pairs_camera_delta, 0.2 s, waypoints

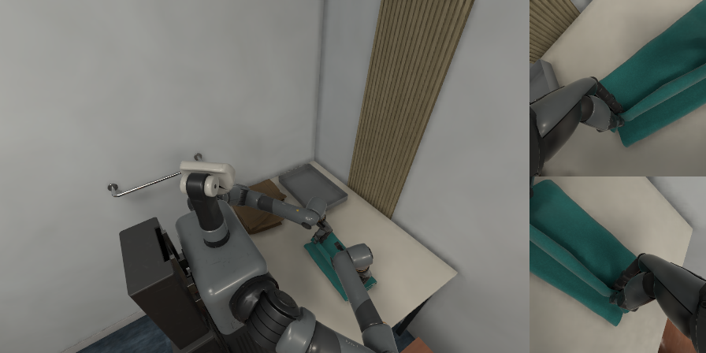R 342 424 1004, -31 84 44, 82 0 57, 0, tips 17 35 124, 24 52 125, 6 51 124, -13 48 121. L 248 301 1158, -31 85 44, -83 -1 -56, 0, tips 14 -38 124, 24 -51 125, 6 -54 126, -13 -48 121. Base. Camera 1034, -8 -76 -64

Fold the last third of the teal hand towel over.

R: position x=+1 y=+0 z=-1 rotation rx=+0.0 ry=-0.1 rz=+0.0 grip=-1 thumb thumb_x=+2 thumb_y=+17 thumb_z=-7 index index_x=+0 index_y=-5 index_z=-3 middle middle_x=+0 middle_y=+3 middle_z=-1 ring ring_x=-1 ring_y=+11 ring_z=+1 | L: position x=+0 y=-1 z=-1 thumb thumb_x=+5 thumb_y=-16 thumb_z=-8 index index_x=+0 index_y=+3 index_z=-3 middle middle_x=+0 middle_y=+0 middle_z=-3 ring ring_x=-1 ring_y=-8 ring_z=+0 | base forward=+0 left=+0 turn_left=+0.0
